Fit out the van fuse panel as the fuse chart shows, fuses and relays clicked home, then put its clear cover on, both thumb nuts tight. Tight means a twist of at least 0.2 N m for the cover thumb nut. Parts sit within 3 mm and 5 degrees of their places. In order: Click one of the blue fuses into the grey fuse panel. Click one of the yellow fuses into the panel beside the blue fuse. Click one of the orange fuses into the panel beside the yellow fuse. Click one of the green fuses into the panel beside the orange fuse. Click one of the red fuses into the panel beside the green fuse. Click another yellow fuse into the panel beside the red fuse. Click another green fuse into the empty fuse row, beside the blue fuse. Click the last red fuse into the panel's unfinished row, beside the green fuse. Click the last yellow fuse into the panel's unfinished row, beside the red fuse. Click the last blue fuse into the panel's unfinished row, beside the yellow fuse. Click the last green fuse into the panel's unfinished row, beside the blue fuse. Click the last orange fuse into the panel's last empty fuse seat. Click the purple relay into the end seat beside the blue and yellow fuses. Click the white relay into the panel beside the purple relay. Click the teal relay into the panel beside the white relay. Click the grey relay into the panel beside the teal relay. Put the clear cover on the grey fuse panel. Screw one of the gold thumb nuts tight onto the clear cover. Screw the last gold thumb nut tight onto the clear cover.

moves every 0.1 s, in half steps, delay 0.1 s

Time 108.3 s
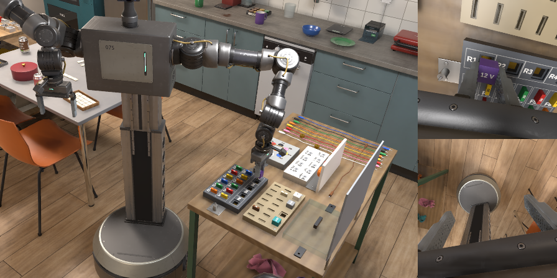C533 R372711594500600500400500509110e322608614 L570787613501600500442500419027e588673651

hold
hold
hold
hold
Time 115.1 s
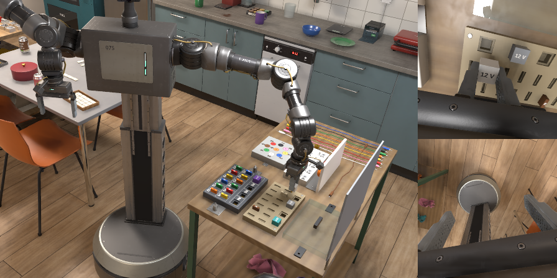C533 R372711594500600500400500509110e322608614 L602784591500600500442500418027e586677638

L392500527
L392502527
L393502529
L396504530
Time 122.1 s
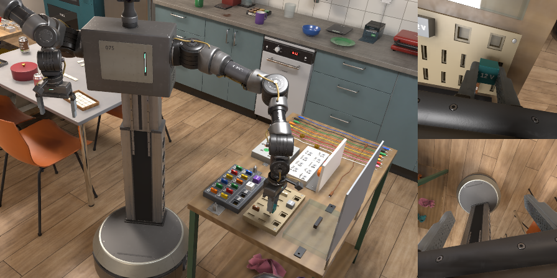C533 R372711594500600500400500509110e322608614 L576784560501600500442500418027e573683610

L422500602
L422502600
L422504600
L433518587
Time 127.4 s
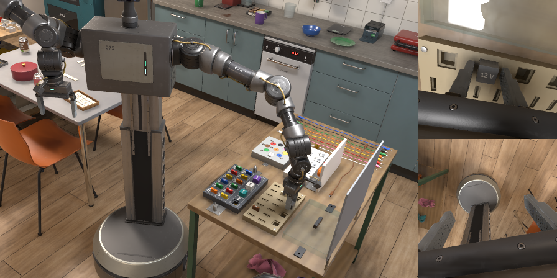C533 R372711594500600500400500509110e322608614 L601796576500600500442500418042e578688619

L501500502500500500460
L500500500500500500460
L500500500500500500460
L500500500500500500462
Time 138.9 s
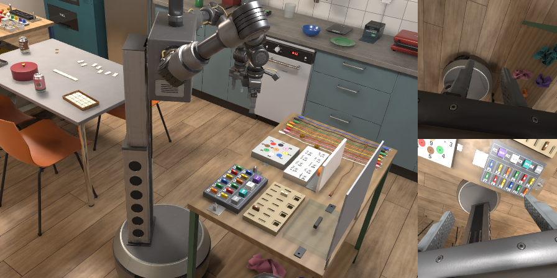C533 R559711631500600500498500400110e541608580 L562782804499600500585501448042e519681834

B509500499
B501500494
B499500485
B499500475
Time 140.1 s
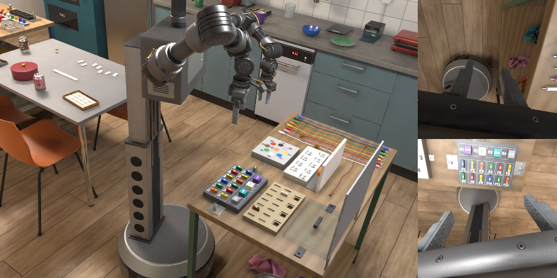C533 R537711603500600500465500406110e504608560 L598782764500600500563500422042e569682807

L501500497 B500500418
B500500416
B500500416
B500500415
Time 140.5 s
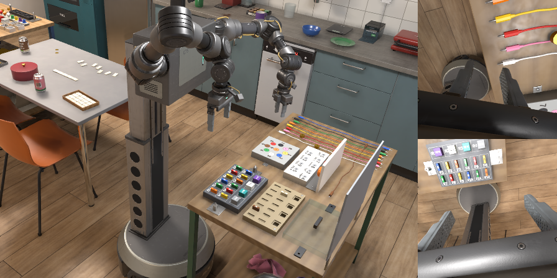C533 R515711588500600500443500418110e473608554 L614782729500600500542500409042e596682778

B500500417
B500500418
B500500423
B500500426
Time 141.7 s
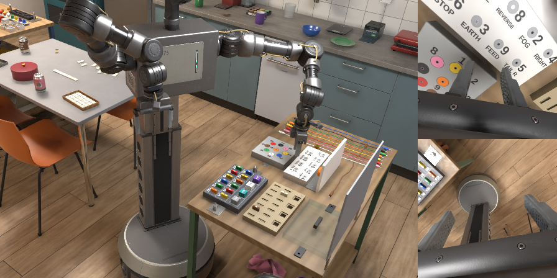C533 R461711576500600500410500457110e409608567 L618782650500600500492500400042e626682703

L502500504
hold
hold
hold
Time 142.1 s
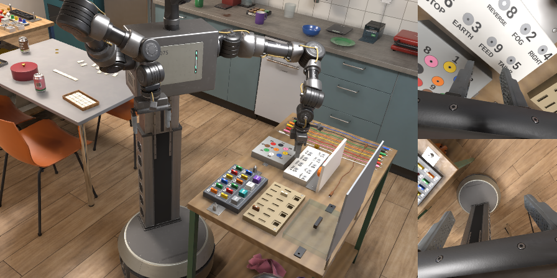C533 R460711576500600500409500458110e407608569 L617782648500600500490500400042e626681699

hold
L500496478
L501494454
L501490425
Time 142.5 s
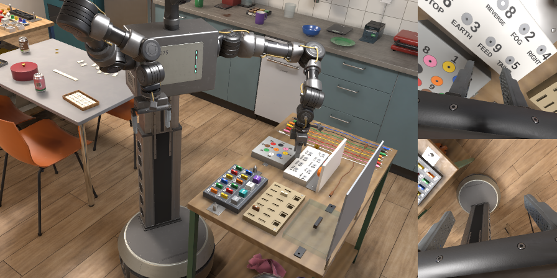C533 R460711576500600500409500458110e407608568 L617781645500600500490500400042e626682696

L501488411
L501486402
L502486402500500500540
L502486402500500500540
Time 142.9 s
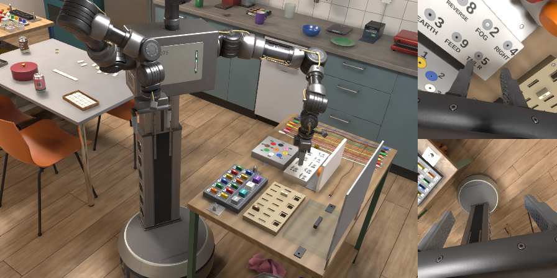C533 R460711576500600500409500458110e407608568 L618779627499600500491500400042e625683681

L501486402500500500540
L502486402499500498528e476494407
L502486402500502496500
L504486401498512488500
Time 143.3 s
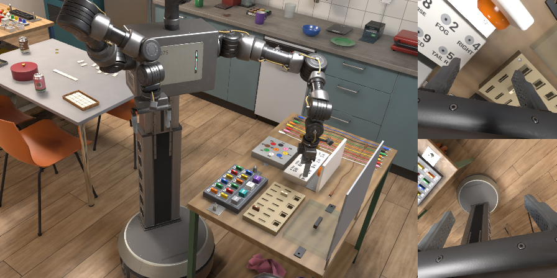C533 R460711576500600500409500458110e407608569 L619777608500600500490500400084e621682663

L506484400496522480500
L509484401495528473500
L510484398491528471500
L508486399491528471500
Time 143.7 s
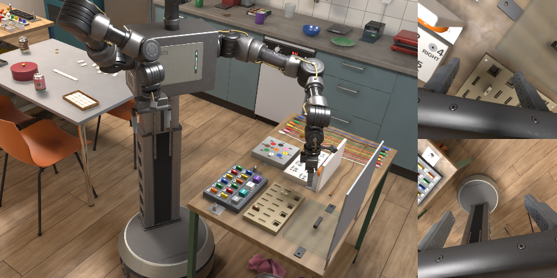C533 R460711576500600500409500458110e407608569 L621774589515599496474500403084e613681646

L508486399490528472500
L509484396488528473500
L509482396486528473500
L508484399486528473500
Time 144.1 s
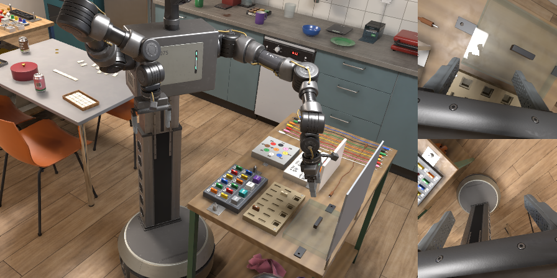C533 R460711576500600500409500458110e407608569 L623771569531594485457500410084e605681634

L505484402485528476500e460498453
L505488416487522480500e462498461
L504488435490516485500
L503494462494510492500
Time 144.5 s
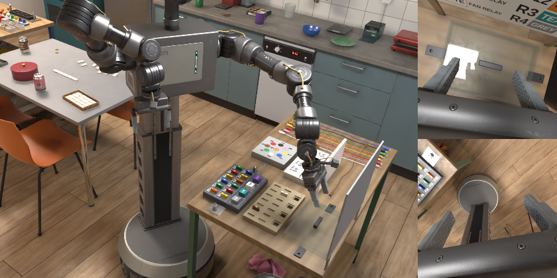C533 R460711576500600500409500458110e407608569 L624768553539588474444500417084e599680628

L500500487
hold
hold
hold
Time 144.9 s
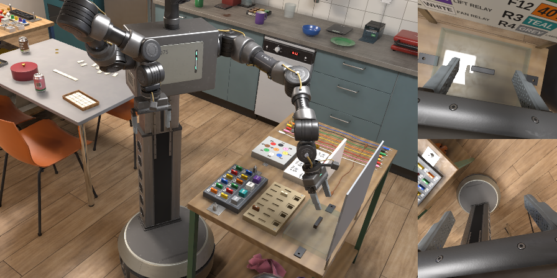C533 R460711576500600500409500458110e407608568 L624768550541587471442500419084e597681625

R500504500e497506504 L500504500e500506500
R500518500e497520504 L500518500e500518500
R500536500e498538501 L500536500e500536500
R500550500e501548497 L500550500e500548500
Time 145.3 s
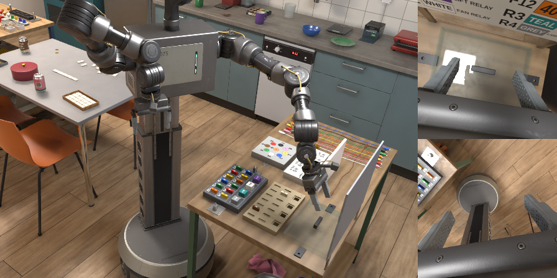C533 R460714576500600500409500458110e407611568 L624771550541587471442500419084e597684626

R500556500e503554494 L502558499e497556499
R500552500e503550496 L500554500e497552499
R500546500e500546500 L500546500e500546500
R498532501e495536507 L500528500e503534501
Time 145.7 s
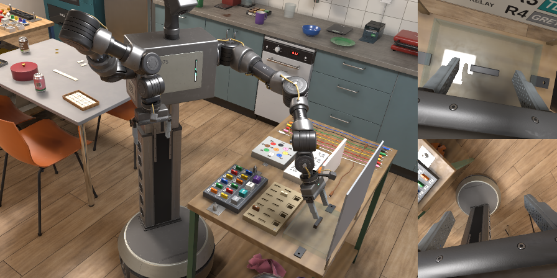C533 R460724576500600500409500458110e408619568 L624781550540587471442500419084e597692625

hold
hold
hold
hold
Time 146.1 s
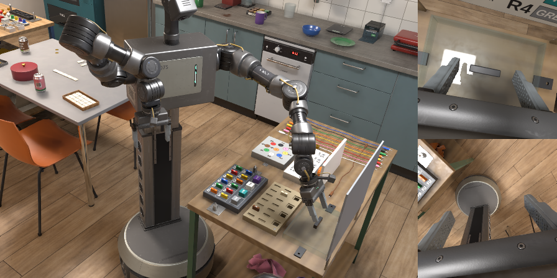C533 R460726576500600500409500458110e407624569 L624783550541587471442500419084e597696626

hold
L499530498500500500496
R500500500 L499554498500500500492
L500564500
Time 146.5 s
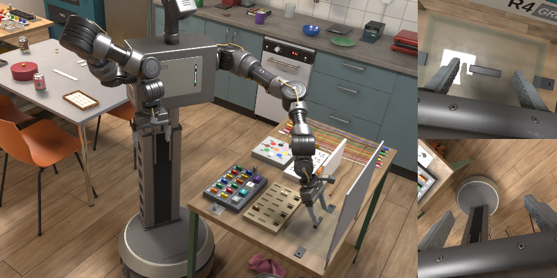C533 R460726576500600500409500458110e407624568 L624788550540587471442500419076e595699625

L501548497
L500528500
hold
hold
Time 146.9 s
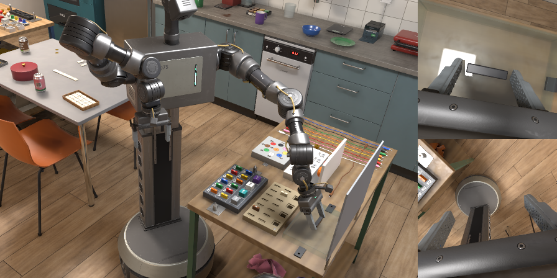C533 R460726576500600500409500458110e407624568 L624795550540587471442500419076e593704624

hold
hold
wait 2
L502500499
hold
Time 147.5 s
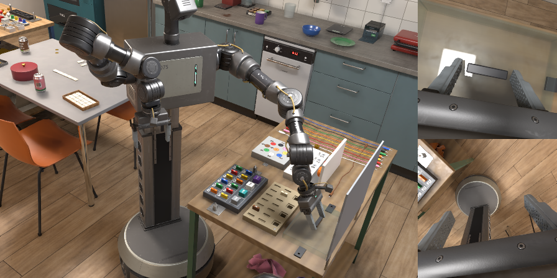C533 R460726576500600500409500458110e407624568 L624794550540587471442500419076e593704624

L499500498
hold
hold
hold
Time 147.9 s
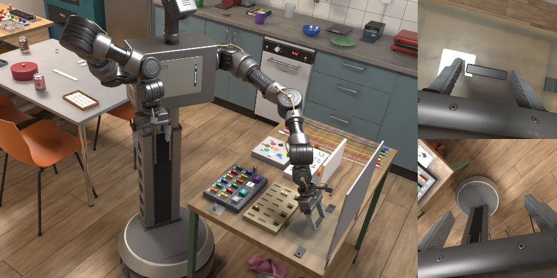C533 R460726576500600500409500458110e407624568 L624794550541587471442500419076e593704624

L501500502500500500460
L501500502500500500460
L500500500500500500460
L500500500500500500460
L500500500500500500490
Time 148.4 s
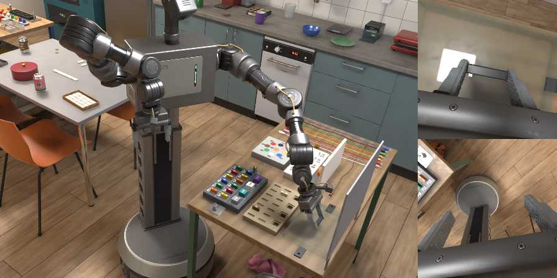C533 R460726576500600500409500458110e407624568 L624794550541587471442500419059e593704624

L500500500500500500490
L498484501500500500490
L495458503
L483430511
L461416529
L438424546
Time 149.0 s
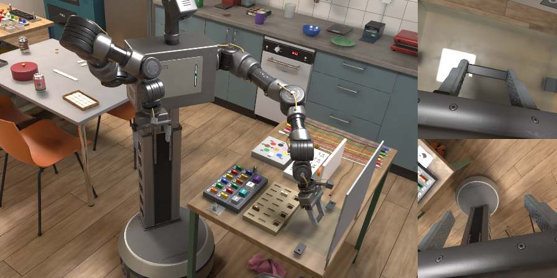C533 R460727576500600500409500458110e407624568 L622786551541587471442500419059e598696627

L421448560
L408474566e522474520
L404490571e510486511
L401496570e499488498
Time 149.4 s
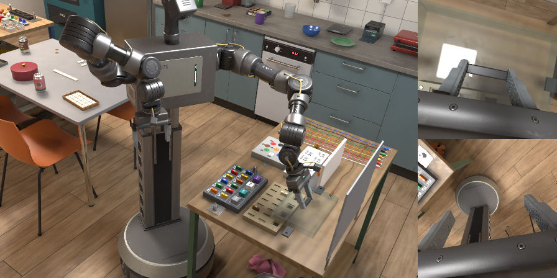C533 R460726576500600500409500458110e407623568 L607777562541587471442500419059e603690631

L402500572e487476484
L401500570e468456465
L402500572e453446453
L403500574e436446443
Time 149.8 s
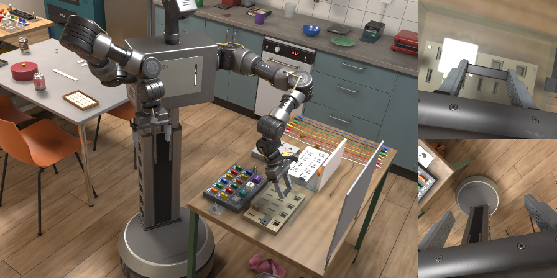C533 R460726576500600500409500458110e407623568 L591777573540587470442499419059e601686629

L403500574e423448439
L403502574e406458434
L403500574e387462431
L402500572e372466432
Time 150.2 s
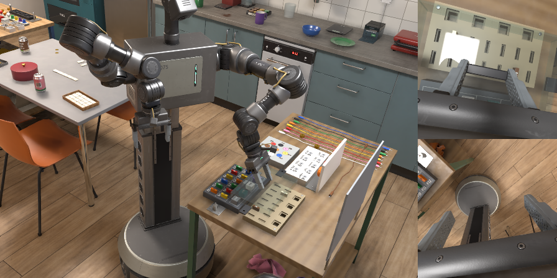C533 R460727576500600500409500458110e407624568 L572777587541587471442499419059e588677618

L403502574e356478436
L411508567e361492447
L428514556e370500460
L452516537e406506475
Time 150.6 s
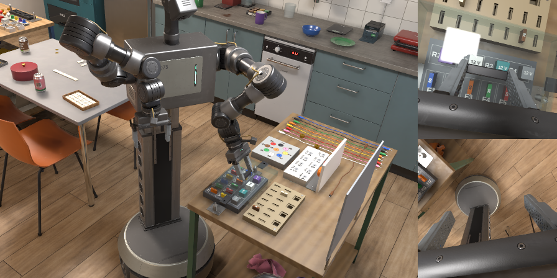C533 R460726576500600500409500458110e407623568 L552778601541587471442500419059e557672604

L478510518
hold
L501500502
hold
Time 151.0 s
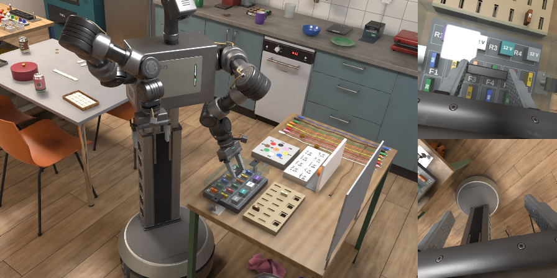C533 R460726576500600500409500458110e407624568 L548780604541587471442500418059e551673602

L498500501
L501508502
L503520501
L504526503
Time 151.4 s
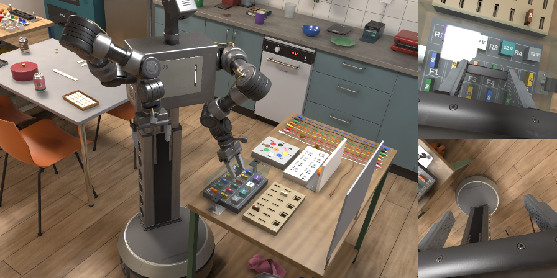C533 R460726576500600500409500458110e407624568 L548780604541587471442500419059e551674602

L503526501
L500524500
L498520501
L501512502
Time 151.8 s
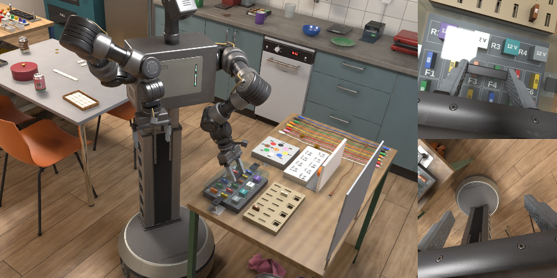C533 R460726576500600500409500458110e407624568 L548786604541587471442500418059e551680602

L501504502
hold
hold
L500498500
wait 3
L500500500500500500521
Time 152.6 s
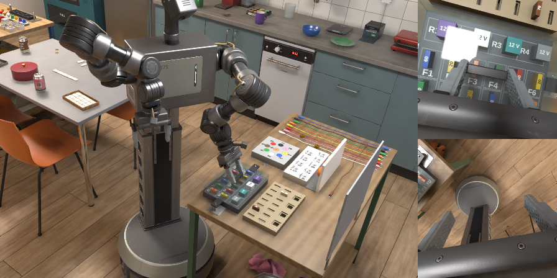C533 R460726576500600500409500458110e407624568 L548787604540587471442500419059e551680602

hold
hold
hold
L506492503
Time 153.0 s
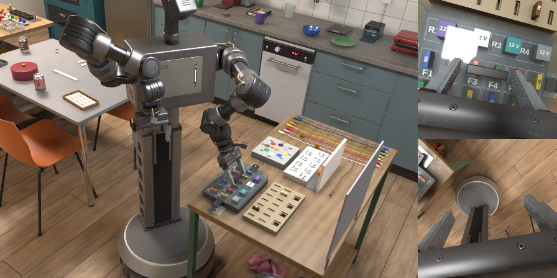C533 R460726576500600500409500458110e407624568 L548787604540587471442500419080e552680602

L519470510
L542454521
L573456536502500504500
L599472550505500506500
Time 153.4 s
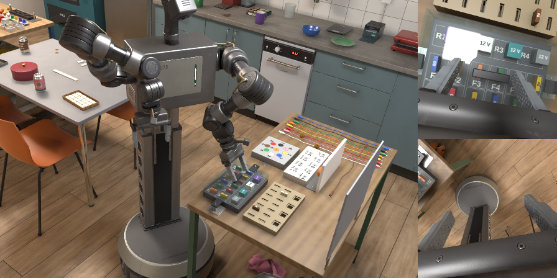C533 R460727576500600500409500458110e407624568 L553781607540587471442500419080e560674604

L612488554506500508500
L613498556507500510500e680486602
L610500559508500511500e686488635
L602500566508500511462e682500666
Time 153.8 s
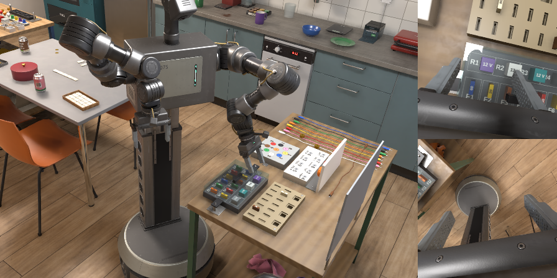C533 R460727576500600500409500458110e407624568 L574779617535590475442500419080e593671623

L595500574508500511500e677528703
L590500581507500510500e653550727
L588502589507500510500e620560744
L581502598508500511500e580558747
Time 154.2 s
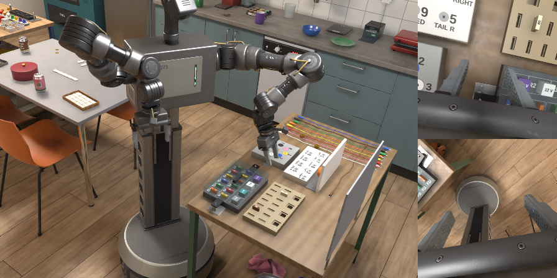C533 R460726576500600500409500458110e407623568 L592779632528594480442500419043e622678664

L573502604508500511500e546554742
L567500610507500510500
L563500611507500510500
L562500610507500510500
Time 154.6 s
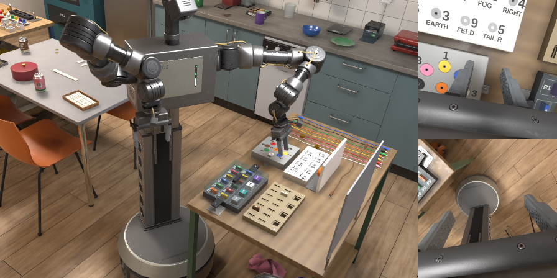C533 R460726576500600500409500458110e407624569 L605779652521597485442500419042e626686709

L562500610508500511500
L560502611508500511500
L560502611510500511500e445516624
L560500611510500511500e447504605
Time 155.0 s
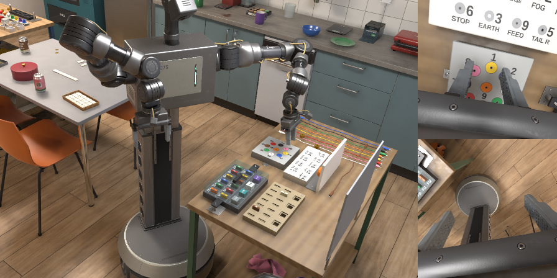C533 R460726576500600500409500458110e407624569 L617779673513599490442499419042e616691739

L560500611510500511500e452492584
L560500611508500511500e458486565
L561500608507500510500e465482550
L561506608509500509500
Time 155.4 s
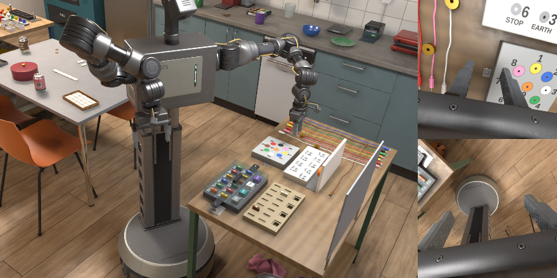C533 R460727576500600500409500458110e407624569 L627779692506600495442500419042e609690750

L560520606508500507500
L555536595505500506500
L538552568
L522556538
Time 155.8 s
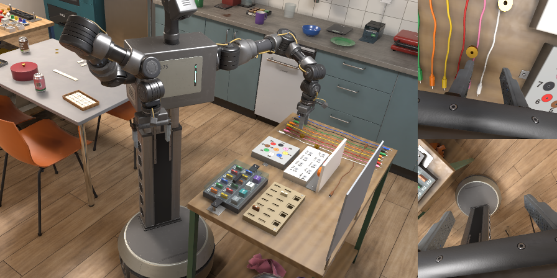C533 R460726576500600500409500458110e407623568 L638783712500600499442500419042e604687756

L510536515502500499500
Le503508496
L498500501
hold
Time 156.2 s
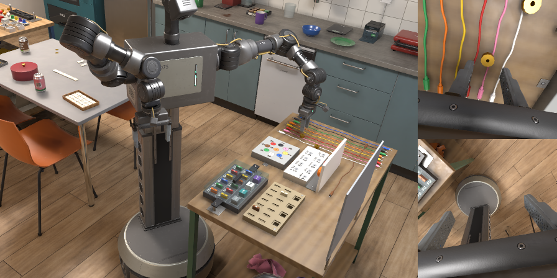C533 R460726576500600500409500458110e407623568 L641790717500600500442500419042e606688755

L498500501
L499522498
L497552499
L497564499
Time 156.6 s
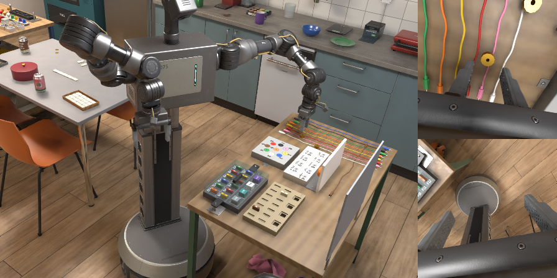C533 R460726576500600500409500458110e407623568 L641793718500600500442500419042e607689753

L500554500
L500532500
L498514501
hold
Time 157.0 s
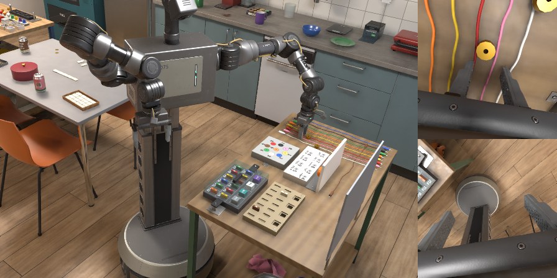C533 R460726576500600500409500458110e407623568 L641802718500600500442500419042e609690750

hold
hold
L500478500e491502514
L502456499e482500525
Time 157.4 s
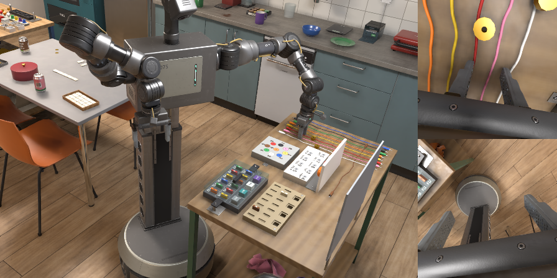C533 R460726576500600500409500458110e407623568 L641802718500600500442500419042e609690750

L510432497
L523424492
L547440482
L566472474
